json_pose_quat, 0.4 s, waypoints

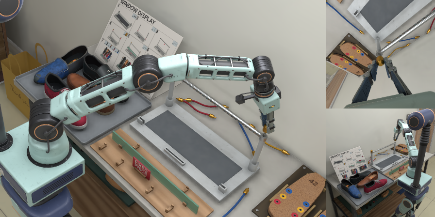R 640 -442 264, 31 -14 -94, 41 91 0, 25. Base. Camera -500 -941 1380, 55 48 -68, 72 -69 10
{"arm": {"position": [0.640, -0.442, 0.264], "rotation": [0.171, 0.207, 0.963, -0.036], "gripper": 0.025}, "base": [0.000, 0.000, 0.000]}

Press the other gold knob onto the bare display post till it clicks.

{"arm": {"position": [0.639, -0.442, 0.250], "gripper": 0.000}}
